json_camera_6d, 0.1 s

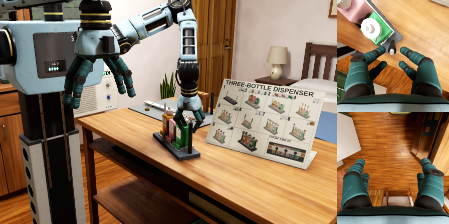R -142 -36 648, -1 95 31, 74 -20 64, 112, tips 19 -66 131, 19 66 131, -19 66 131, -19 -66 131. L 79 54 1163, 4 89 46, 93 13 -33, 29, tips 18 22 131, 19 -23 131, -19 -22 131, -19 22 131. Base. Camera 548, 1 -95 -31
{"right": {"position": [-0.142, -0.036, 0.648], "rotation": [-0.669, -0.232, 0.706, 0.743, -0.199, 0.639], "gripper": 0.112, "thumb": [0.019, -0.066, 0.131], "index": [0.019, 0.066, 0.131], "middle": [-0.019, 0.066, 0.131], "ring": [-0.019, -0.066, 0.131]}, "left": {"position": [0.079, 0.054, 1.163], "rotation": [0.355, -0.446, 0.822, 0.934, 0.134, -0.331], "gripper": 0.029, "thumb": [0.018, 0.022, 0.131], "index": [0.019, -0.023, 0.131], "middle": [-0.019, -0.022, 0.131], "ring": [-0.019, 0.022, 0.131]}, "base": [0.000, 0.000, 0.000]}

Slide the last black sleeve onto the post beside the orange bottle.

{"right": {"position": [-0.142, -0.036, 0.648], "rotation": [-0.669, -0.233, 0.706, 0.743, -0.199, 0.639], "gripper": 0.112, "thumb": [0.019, -0.066, 0.131], "index": [0.019, 0.066, 0.131], "middle": [-0.019, 0.066, 0.131], "ring": [-0.019, -0.066, 0.131]}, "left": {"position": [0.078, 0.028, 1.153], "rotation": [0.355, -0.446, 0.822, 0.934, 0.134, -0.331], "gripper": 0.028, "thumb": [0.018, 0.022, 0.131], "index": [0.019, -0.022, 0.131], "middle": [-0.019, -0.022, 0.131], "ring": [-0.019, 0.022, 0.131]}, "base": [0.000, 0.000, 0.000]}
